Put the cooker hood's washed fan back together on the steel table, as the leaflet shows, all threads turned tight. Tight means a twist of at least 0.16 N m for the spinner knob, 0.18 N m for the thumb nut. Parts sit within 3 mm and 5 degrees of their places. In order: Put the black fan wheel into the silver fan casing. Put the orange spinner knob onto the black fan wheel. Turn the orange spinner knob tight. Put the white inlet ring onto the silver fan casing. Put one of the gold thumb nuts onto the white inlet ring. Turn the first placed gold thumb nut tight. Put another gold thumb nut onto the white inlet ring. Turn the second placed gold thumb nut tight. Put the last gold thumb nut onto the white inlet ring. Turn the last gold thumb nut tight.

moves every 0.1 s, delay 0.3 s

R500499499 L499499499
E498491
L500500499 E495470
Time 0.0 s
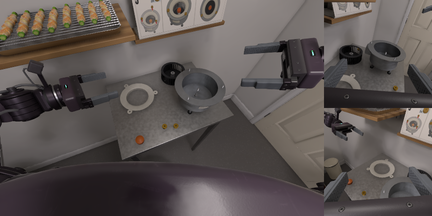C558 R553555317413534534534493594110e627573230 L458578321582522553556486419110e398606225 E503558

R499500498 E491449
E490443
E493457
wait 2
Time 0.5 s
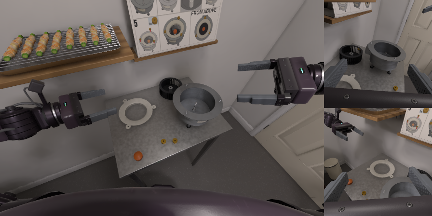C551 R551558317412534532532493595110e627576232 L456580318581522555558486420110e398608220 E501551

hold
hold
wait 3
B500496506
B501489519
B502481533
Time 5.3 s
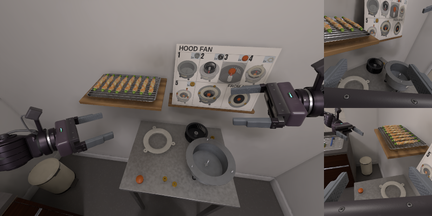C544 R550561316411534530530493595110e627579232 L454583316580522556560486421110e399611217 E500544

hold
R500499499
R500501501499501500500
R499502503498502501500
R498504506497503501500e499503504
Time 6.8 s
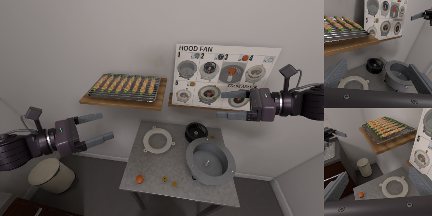C544 R547570327415536538545512589110e626582239 L454582315580522556560486421110e399611217 E500544

R488528519488511500500e495504517
R488529518488512499500e495503518
R487531516488513498500e495502519
R488533515488513497500e494501520
R488533513488513496500e493500522
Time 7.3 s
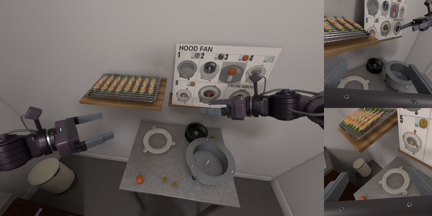C544 R542585340424545546562533571110e623585247 L454582315580522556560486421110e399611216 E500544

R489533512489513495500e493498523
R491533510491513494500e494497521
R493532509492513494500e494496520
R496532507493513493500e493494520
R500530506495513491500e493493520
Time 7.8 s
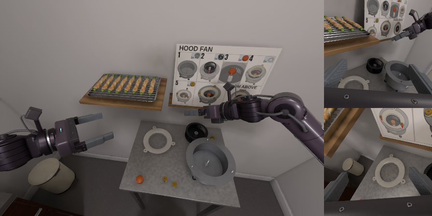C544 R535603348439561551579542544110e620585258 L454582315580522556560486421110e399611216 E500544

R503527506497513491500e493492519
R506525506498513491500e493491519
R509523505499512490500e493490518
R511520504500512490500e493490517
R514517504501511491500e494491514
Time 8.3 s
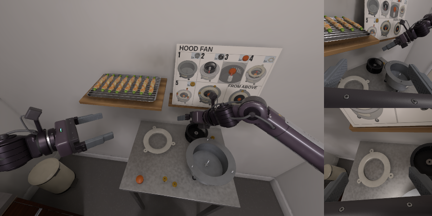C544 R534621353462574555592534518110e617581268 L454582315580522556560486421110e399611216 E500544

R515514504503510491500e495490513
R516511504504510491500e495489513
R517508504504509492500e495489511
R516505504503508493500e495491510
R515503503504506493500e495492508
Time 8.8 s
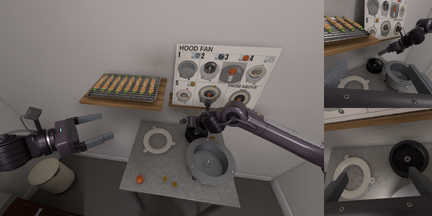C544 R539631356486578561598518499110e614576276 L454582315580522556560486421110e399611216 E500544

R513502502504505494500e497493507
R512502502503505495500e498494507
R510500502502504496500e496496506
R507499501502502497500e498497503
R504500499e499498501
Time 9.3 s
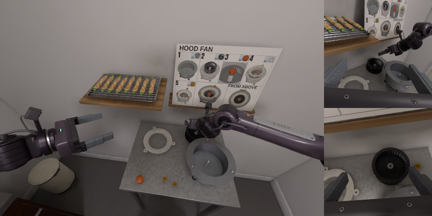C544 R548635359508573568599504484110e613570280 L454582315580522556560486421110e399611216 E500544

R502499499501501500500
hold
R500500499500500500500
hold
R500500499
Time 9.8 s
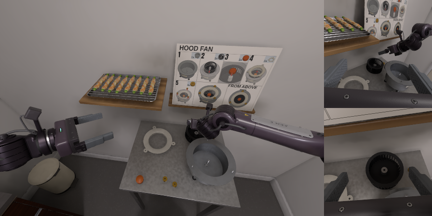C544 R552635360514571569598500480110e612569281 L454582315580522556560486421110e399611216 E500544

R496509504500502500500
R491520511501504500487
R486530517502506500500
R485535521503508499467
R485538522504509497500
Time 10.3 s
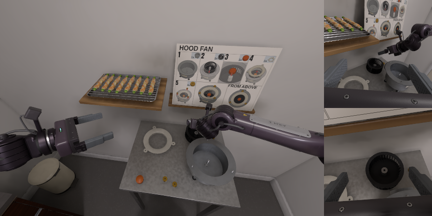C544 R551637361515571569598500479110e610570283 L454582315580522556560486421110e399611216 E500544

R486538522506510496460
R491536524508511495472
R497535526510512493480
R511529527511511494500
R526521527510509496500
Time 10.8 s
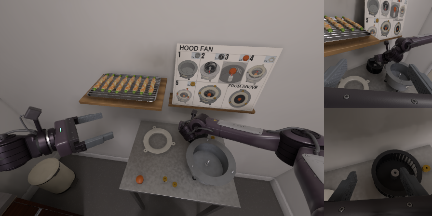C544 R543657373528566570593498464070e593580293 L454582315580522556560486421110e399611216 E500544

R540512521506507499500
R546506512502505502500 L503499498
R543502504500503503500
R532500498498502503500
R517499497498501502500
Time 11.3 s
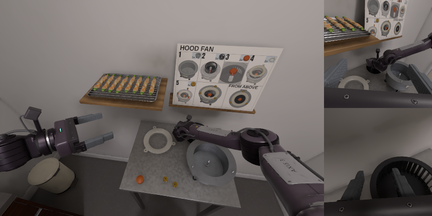C544 R552671387547551572584497446050e575587297 L454582315580522556560486421110e400611216 E500544

hold
R500499499
hold
hold
hold
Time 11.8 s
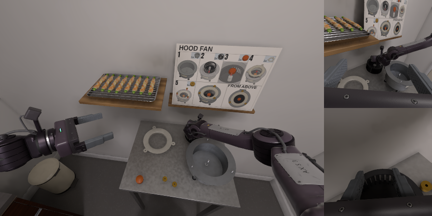C544 R566672388548554569582500443050e582585296 L454582315580522556560486421110e399611216 E500544

R502499498
R502498498
hold
R501499498
hold
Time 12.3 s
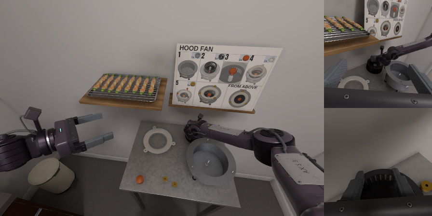C544 R566672388548554569582500443050e582585296 L454582315580522556560486421110e399611216 E500544

hold
R498508495488492502500
R495517491477484504500
R495520488474479505500
R494521486474476506500
R493519487477476507500
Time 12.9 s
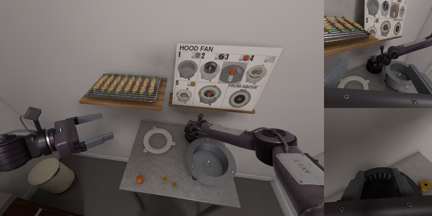C544 R566672387546556569583498445050e584584296 L454582315580522556560486421110e399611216 E500544

R493517487480477508500
R494514488483478509500
R495511490486481509460
R497506494492488505460
R498501497498496502460
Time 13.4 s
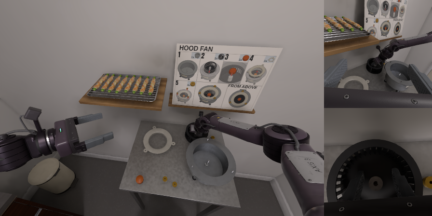C544 R562684381511589545599492492050e587580296 L454582315580522556560486421110e399611216 E500544

hold
hold
hold
hold
R501500499500500500460
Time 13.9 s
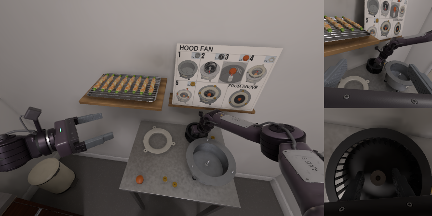C544 R560688378496594534599500511050e586580296 L454582315580522556560486421110e399611216 E500544

R500499499500500500472
hold
hold
hold
hold
hold
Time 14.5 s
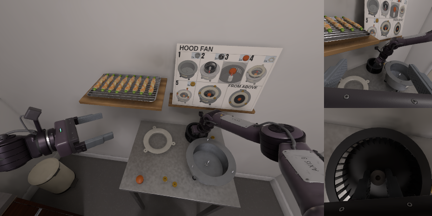C544 R560688379496594534599500511025e586580297 L454582315580522556560486421110e399611216 E500544

hold
R499499499
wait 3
R497489498500500499500
R492480498501500498500
R481479497
R469485493500499499500e490493507
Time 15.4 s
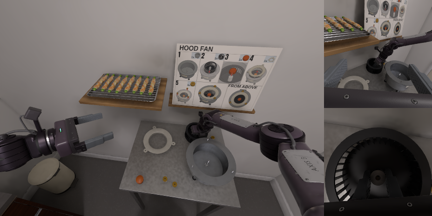C544 R560688379496594534599500511025e586580297 L454582315580522556560486421110e399611216 E500544

R459490489e484496508
R454493486e483500507
R454495480501499500500
R456494476502498500500
R461488472503498500500
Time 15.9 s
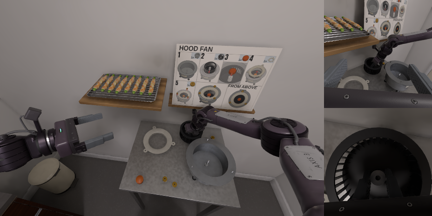C544 R547680376498594534599498511025e584576299 L454582315580522556560486421110e399611215 E500544

R466478472
R476465477501499500500
R485456482
R498452484499498500500
R509452482497498500500
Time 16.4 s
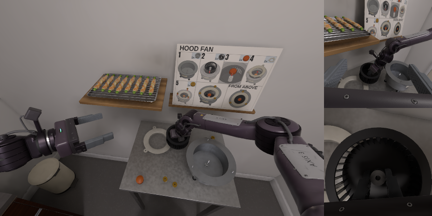C544 R524675363498593537599497513025e582576300 L454582315580522556560486421110e400611215 E500544

R521459478497498501500
R530469472498498501500
R538481468498499501500e540487477
R542489466498499501500e542489471
R543496466499498501500e540493465
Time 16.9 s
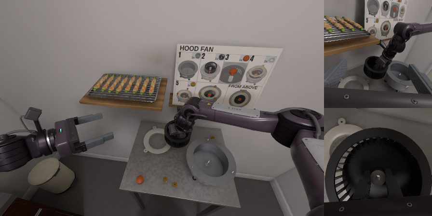C544 R522652354496593536599498517025e592565298 L454583315580522556560486421110e400611215 E500544

R543500466
R543504466499499501500
R541507467
R536514470500499500500
R529521476
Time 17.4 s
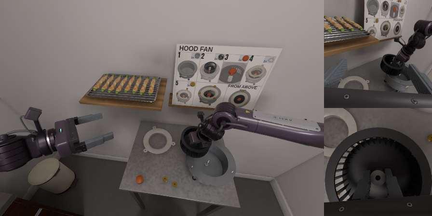C544 R545646336494594534598500520025e614561281 L454583315580522556560486421110e399611216 E500544

R517524486500499500500
R505523495
R500513499
R499503499
hold
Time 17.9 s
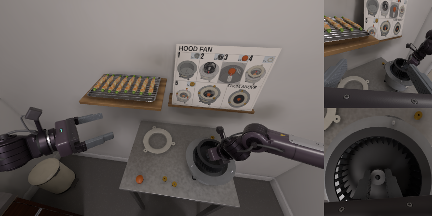C544 R562655323492594533598500522024e625561262 L454582315580522556560486421110e399611217 E500544

hold
hold
hold
R499500500
R499502500
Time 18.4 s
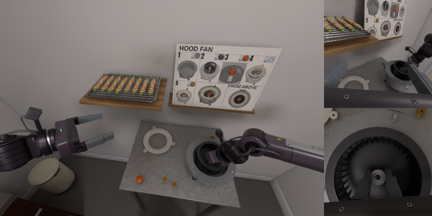C544 R562659322492594533598500522024e626563261 L454583315580522556560486421110e399611216 E500544

R500504499
R500504498
R500505498
R500505499
hold
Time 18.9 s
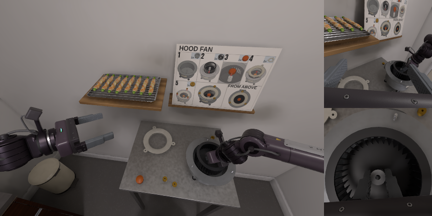C544 R562660322492594533598500522024e625563262 L454583315580522556560486421110e399611216 E500544

R500500499
hold
hold
R500507499
R500517499
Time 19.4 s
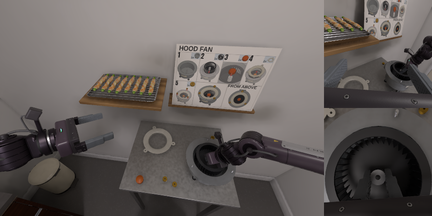C544 R562663322492594533598500522024e625564262 L454583315580522556560486421110e399611216 E500544

R500520499
R499518499
R499513499
R500508499
R500503499
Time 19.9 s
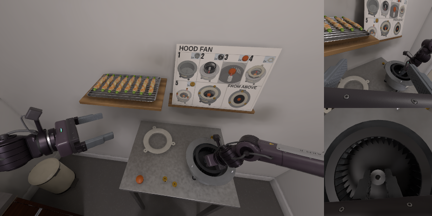C544 R562668322492594533598500522024e624566264 L454583315580522556560486421110e399611216 E500544

hold
hold
R499500499500500500520
hold
hold
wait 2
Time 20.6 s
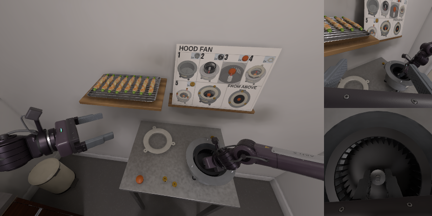C544 R562674322493594533598500522024e623568265 L454583315580522556560486421110e399611216 E500544

hold
R501499499
hold
hold
hold
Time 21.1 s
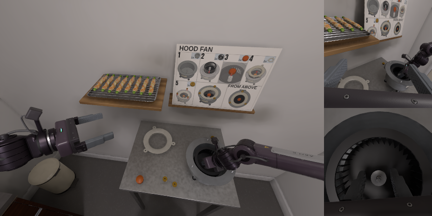C544 R562674322492594533598500522044e623568265 L454583315580522556560486421110e399611216 E500544

R501487494e503492497
R500473491501499500500
R489463492503494500500
R476460495506489500503
R461468502509486501500
R449479507512485502506
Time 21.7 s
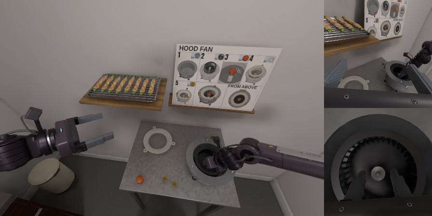C544 R562668320492594533597500522044e625565262 L454583315580522556560486421110e399611216 E500544

R443490506514484501500e486510525
R441497501514483500510
R441503496512483498500
R441507491509484495504
R442512488505484492500
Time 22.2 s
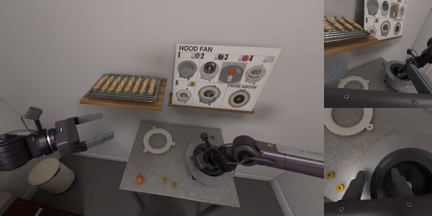C544 R543654322482587545590496544048e622565268 L454582315580522556560486421110e399611217 E500544

R444515486499483489503
R445517485493483486500
R448517485489483485500e425520536
R449519483485483483500e418513530
R450520482481482482500
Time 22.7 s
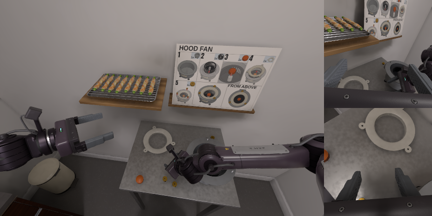C544 R508659317474583549567479571061e602578288 L454582315580522556560486421110e399611216 E500544

R451521480479482483500e413500511
R455522481480482486500e415489504
R469522487486485491500e436487498
R483520493493490496500e462496494
R495512498497495499500
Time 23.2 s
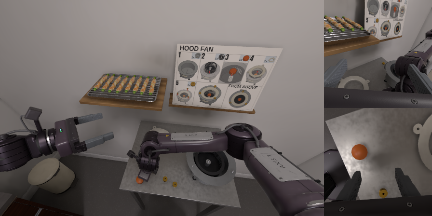C544 R480671308492599515534489594061e557584301 L454583315580522556560486421110e400611216 E500544

R501504499
hold
hold
R500508499501495500500
R499518499501492500500
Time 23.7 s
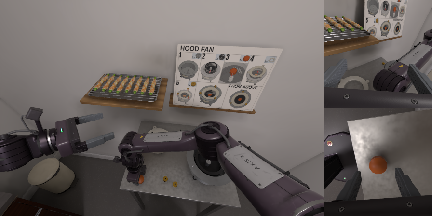C544 R471679305501600499517500599061e539582300 L455582315580522556560486421110e400611216 E500544

R500523499500494500500
R502523499
R502520499500499501500
R501515499
R501507499
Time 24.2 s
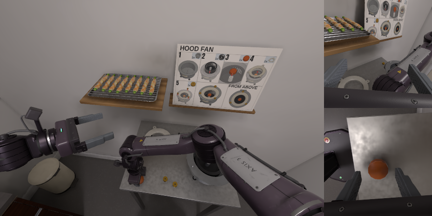C544 R470686305501600500509500600061e536584298 L455583315580522556560486421110e400611216 E500544

hold
hold
R500499499500500500460
R501499499500500500460
R501499499500500500460
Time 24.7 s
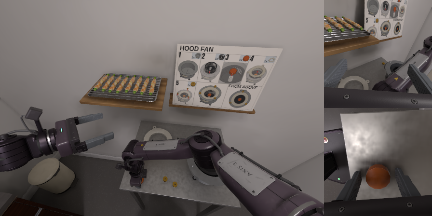C544 R470693305500600500508500600061e535587296 L455582315580522556560486421110e400611216 E500544

hold
R501499499501500500460
R501499499501500500461
hold
hold
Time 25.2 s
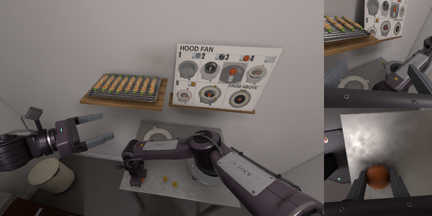C544 R470693305500600500508500600039e534587296 L455582315580522556560486421110e400611216 E500544

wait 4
R502500499
hold
hold
R504487499
R509473501502498501500
R522465507508497504500e542490515
R535463512514496507500e562489515
R545464516518495509500
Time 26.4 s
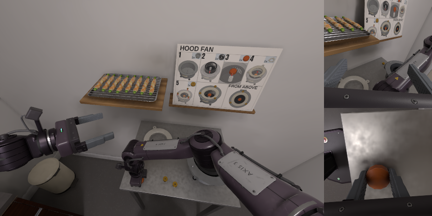C544 R471692305500600500508500600038e536586297 L455582315580522556560486421110e400611216 E500544

R548465517520495509500
R549467515520495507500
R549469514518495506500
R551471514513495504500
R553473514508495501500
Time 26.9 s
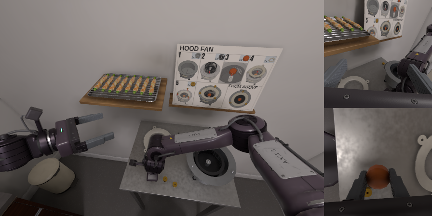C544 R489671312486596526502474596038e567577303 L455582315580522556560486421110e399611216 E500544

R555477512502495498500
R556480509497495496500
R556485506492495493500
R556490503487495491500
R558496501482496489500
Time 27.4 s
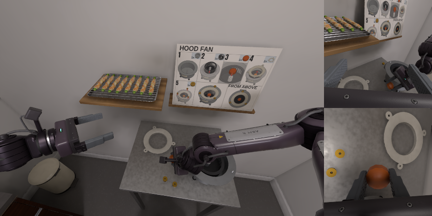C544 R517656320479588543494455589038e601560293 L454582315580522556560486421110e399611216 E500544

R560501499479496488500e504485495
R558508497480494488500e500489500
R552514496483494490500e496496504 Le499500502
R531521496490497494500
R511523498
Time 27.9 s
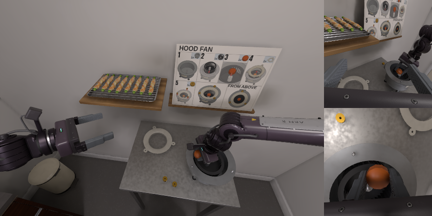C544 R545651322489597521481477596038e614550282 L454582315580522556560486421110e399611216 E500544

R501515498
hold
R500499499500500500500
hold
hold
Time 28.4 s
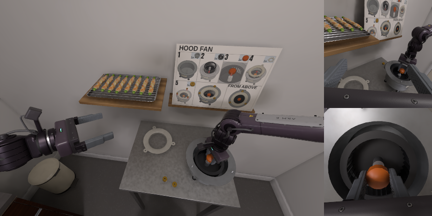C544 R562661321500600500474500596038e612551283 L454582315580522556560486421110e399611216 E500544

hold
hold
R499499499
hold
R499500499
hold
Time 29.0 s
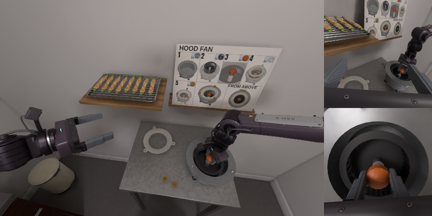C544 R562661321500600500474500596038e612551283 L454582315580522556560486421110e399611216 E500544

hold
hold
R501504499499500499500
R501508499
R500509499
R500508499
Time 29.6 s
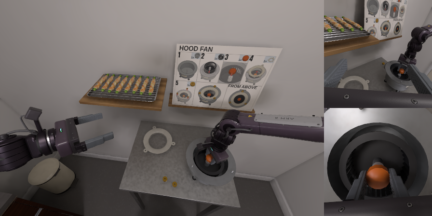C544 R562661321500600500474500596038e612552284 L454582315580522556560486421110e399611216 E500544

R501508499
R501508499
R500505499
hold
hold
